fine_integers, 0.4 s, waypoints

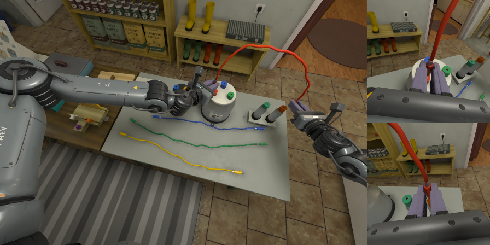R 650 -352 216, 90 21 -37, 23 -97 0, 14. L 629 -4 261, 81 -46 -37, -49 -87 0, 14. Base. Camera 219 15 731, 41 11 -91, 25 -97 0
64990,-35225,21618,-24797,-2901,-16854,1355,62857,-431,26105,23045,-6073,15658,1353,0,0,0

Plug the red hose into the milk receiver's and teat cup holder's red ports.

65316,-35133,21466,-24812,-2920,-16833,0,63317,-813,25869,23034,-6105,15647,0,-20,8,0
